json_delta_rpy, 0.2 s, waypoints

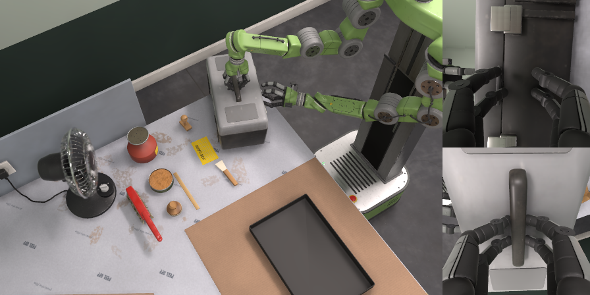R 561 -342 997, 4 -2 -100, 94 -35 5, 15, tips 19 -12 145, 18 18 146, -18 18 146, -18 -12 145. L 448 -304 901, 73 -68 4, 3 -3 -100, 45, tips 18 31 147, 18 -30 147, -18 -20 145, -18 33 147. Camera 1158 740 2504, -22 -48 -85, -86 50 -6

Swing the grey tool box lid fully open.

{"right": {"position": {"x": -3.8, "y": 1.4, "z": 3.0}, "rotation": {"roll": -0.1, "pitch": 0.6, "yaw": 0.4}, "grip": 0.00, "thumb": {"thumb_x": -0.1, "thumb_y": 28.8, "thumb_z": -17.7}, "index": {"index_x": 0.0, "index_y": -45.0, "index_z": -29.9}, "middle": {"middle_x": 0.0, "middle_y": -45.6, "middle_z": -30.5}, "ring": {"ring_x": 0.0, "ring_y": 41.9, "ring_z": -29.8}}, "left": {"position": {"x": 4.0, "y": -4.0, "z": 13.0}, "rotation": {"roll": -0.8, "pitch": -0.9, "yaw": -0.2}, "thumb": {"thumb_x": 0.0, "thumb_y": 0.0, "thumb_z": 0.3}, "index": {"index_x": 0.0, "index_y": 0.3, "index_z": -0.1}, "middle": {"middle_x": 0.0, "middle_y": -29.4, "middle_z": 3.4}, "ring": {"ring_x": 0.0, "ring_y": -5.0, "ring_z": 0.1}}}
